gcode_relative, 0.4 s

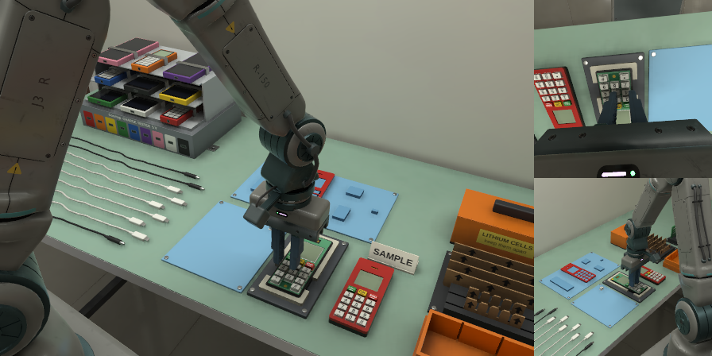R 427 -139 48, 0 1 -100, -12 99 1, 17. Base. Camera -50 -434 588, 67 47 -57, 58 -82 0

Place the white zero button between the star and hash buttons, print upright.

G91 G1 X63.9 Y64.0 Z-5.5
